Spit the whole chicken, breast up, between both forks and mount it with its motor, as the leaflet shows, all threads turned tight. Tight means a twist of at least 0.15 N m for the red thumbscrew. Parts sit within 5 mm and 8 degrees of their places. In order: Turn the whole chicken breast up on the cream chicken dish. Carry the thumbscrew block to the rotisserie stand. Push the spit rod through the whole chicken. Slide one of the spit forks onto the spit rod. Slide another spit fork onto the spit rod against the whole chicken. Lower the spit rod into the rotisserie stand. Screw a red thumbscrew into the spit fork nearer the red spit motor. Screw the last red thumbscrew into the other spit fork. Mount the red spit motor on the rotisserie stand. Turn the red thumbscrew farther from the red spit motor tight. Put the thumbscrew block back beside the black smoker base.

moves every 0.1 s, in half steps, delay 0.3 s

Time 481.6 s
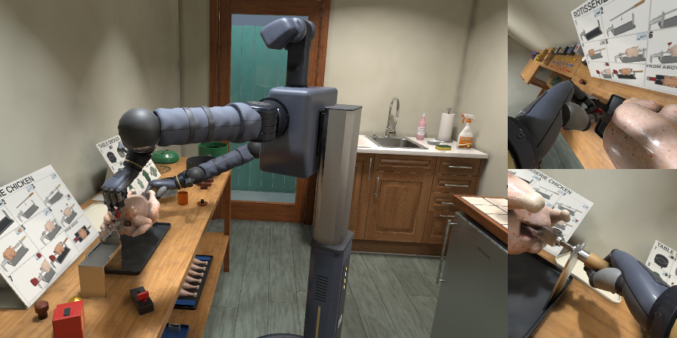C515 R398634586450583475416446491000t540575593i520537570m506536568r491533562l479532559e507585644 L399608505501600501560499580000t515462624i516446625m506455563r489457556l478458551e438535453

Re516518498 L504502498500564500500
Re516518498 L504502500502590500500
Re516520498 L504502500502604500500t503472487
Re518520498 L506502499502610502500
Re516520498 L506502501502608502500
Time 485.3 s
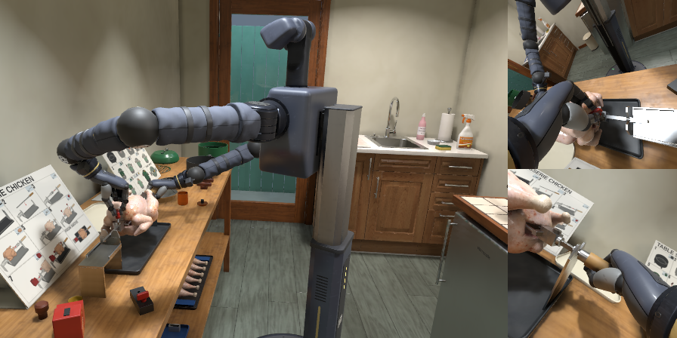C515 R398634586450583475416447491000t540575592i520537570m506536568r491533562l479532559e507585644 L400608505501600500413501450000t515462624i516445625m506455563r489457556l478458551e436535455

Lt501491497i502509497
Lt500501500i500499500
Lt500502500i500498500
Lt500503500i500498500
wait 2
L504496502i499499500
L504494502500498500500m500500502r500501501l500501501
L504488502498480502500i499499500r501503503l501502504
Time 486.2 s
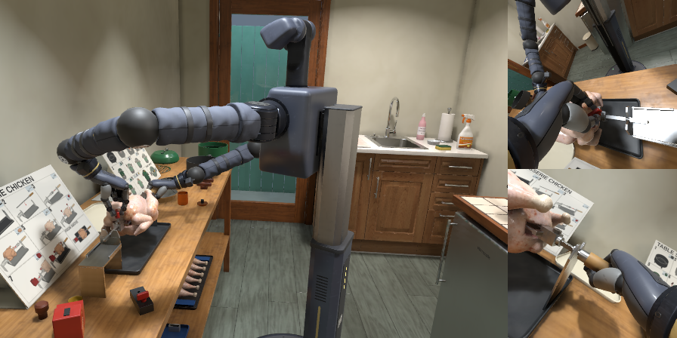C515 R398634586450583475416447491000t540575592i520537570m506536568r491533562l479532559e507585644 L400609505501600500413501450002t515466624i516442626m506455563r489457556l478458551e436535455

L504482502498456504500i500499500m500503504l501502504
L504478500500428504500m500502505r500501505l500500503
L504478500500406502500m500500503l500500503
L506484499500396502500m500500503r500500503
L504492502500396502500m500500502r500500502
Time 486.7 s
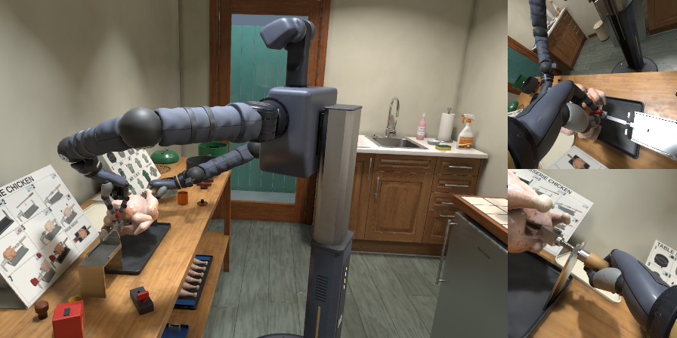C515 R398634586450583475416446491000t540575592i520537570m506536568r491533562l479532559e507585644 L400606506500600499427499432001t515466624i516441626m507457566r490460559l478460555e439534451

L504496502502402502500m500500502r500500502l501500502
L504496502502410502500m500500502r500500502
L504496500500418500500m500500502r500500502
L504498502500426500500m500500502r500500502l500501501
L504498502500430500500m500500502
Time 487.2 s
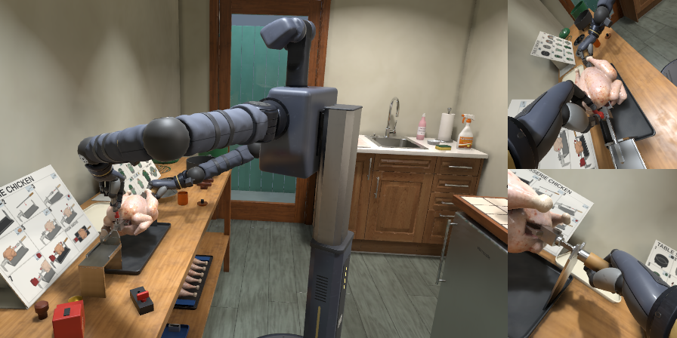C515 R398634586450583475416446491000t540575592i520537570m506536568r491533562l479532559e507585644 L400604505500600499512499401002t515466624i516441626m507457570r490460564l478460558e457536434

L504498502500432502500
L504498500500432502500m500499502
L504498500500430500500
L502498500500428500500
L502496502500420502500
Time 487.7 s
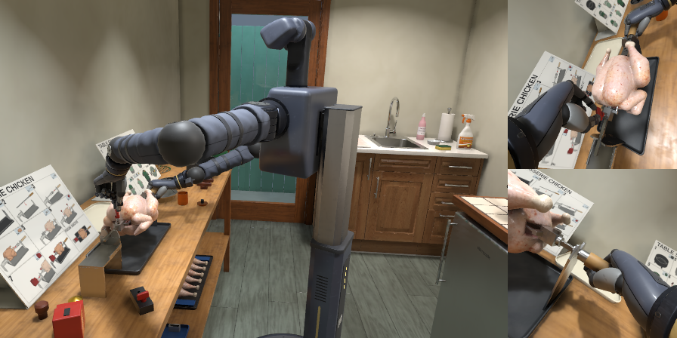C515 R398634586450583475416446491000t540575592i520537570m506536568r491533562l479532559e507585644 L400604505500600499572499431001t515466624i516441626m507457573r490460566l478461559e466537428

L502496502500414502500i500499500
Re516518498 L502496502500406502500e432488543
L502498500500400502500
L500498498498426502500
L504508500498464500500
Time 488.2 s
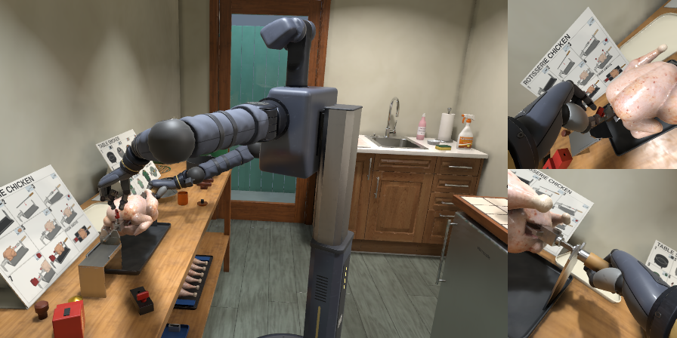C515 R398634586450583475416446491000t540575592i520537570m506536568r491533562l479532559e507585644 L400604505500600500600500498002t515466624i516441626m507456575r490460566l478461559e460537432

L506512499498492500500
L506516499500504498500
L504514500500512498500
L504510500500520500500
L504504500500516502500
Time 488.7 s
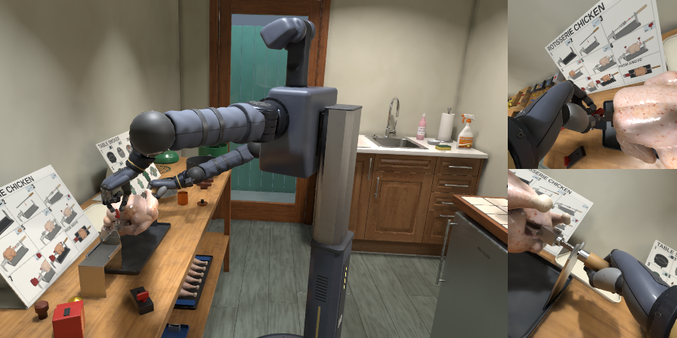C515 R398634586450583475416446491000t540575592i520537570m506536568r491533562l479532559e507585644 L400606505499600500592501540002t515466624i516440626m507456575r490460566l478461559e448535441

hold
hold
hold
L504496502500546498500
R506486497474500501500 L504494504500588498500
R506486497 L506492499502594500500
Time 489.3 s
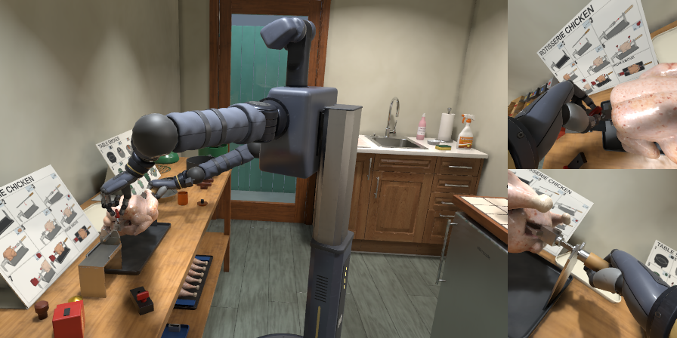C515 R398634586450583475416446491000t540575592i520537570m506536568r491533562l479532559e507585644 L399609505499600500595501530002t515466624i516440626m507456575r490460566l478461559e450536440

R506486497476500500500 L506494499502586500500
L504496502500580502500i500502500
R504486500474500501500 L504496502500572502500
L504496502502568500500t499500500
R506486499476502500500 L504496500502566500500i500503499
